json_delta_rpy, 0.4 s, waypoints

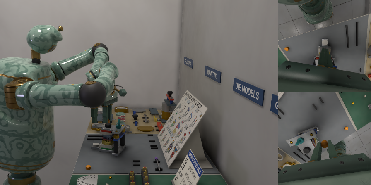R 404 -85 1034, -1 0 -100, -43 -90 1, 21. L 340 38 994, 0 -1 -100, 49 87 -1, 0. Base. Camera 441 -1476 1426, 7 98 -19, 100 -7 3

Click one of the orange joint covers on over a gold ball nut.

{"right": {"position": {"x": 41.4, "y": 32.8, "z": -37.0}, "rotation": {"roll": 0.4, "pitch": -0.6, "yaw": 2.2}, "grip": 0.10}, "left": {"position": {"x": 0.2, "y": -0.1, "z": 0.0}}, "base": {"forward": -0.1, "left": 0.0, "turn_left": 0.0}}
